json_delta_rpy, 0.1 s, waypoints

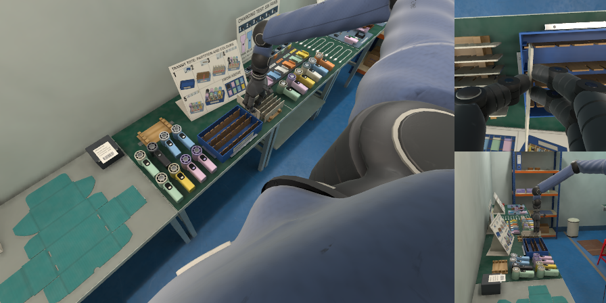R 625 -661 945, 0 1 -100, 1 100 1, 0, tips 0 -10 175, 15 9 178, -15 9 177. Base. Camera 110 -57 1721, 43 -35 -83, -64 -77 0

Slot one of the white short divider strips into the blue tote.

{"arm": {"position": {"x": -10.4, "y": 6.3, "z": -12.4}, "rotation": {"roll": 0.8, "pitch": 0.1, "yaw": 5.7}, "thumb": {"thumb_x": 0.0, "thumb_y": 20.3, "thumb_z": -10.6}, "index": {"index_x": 0.0, "index_y": -16.9, "index_z": -8.0}, "middle": {"middle_x": 0.0, "middle_y": -15.6, "middle_z": -7.6}}}
